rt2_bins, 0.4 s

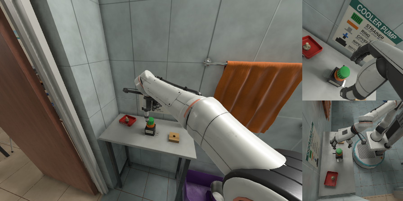R 575 283 199, 1 2 -100, 100 -6 1, 99, tips 21 6 177, 34 127 178, 9 127 178, -14 58 91, -31 56 82. Camera 31 174 586, 87 16 -46, 18 -98 0

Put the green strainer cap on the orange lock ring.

0 98 130 135 128 128 128 66 128 128 128 128 128 128 128 128 128 128 128 129 129 128 129
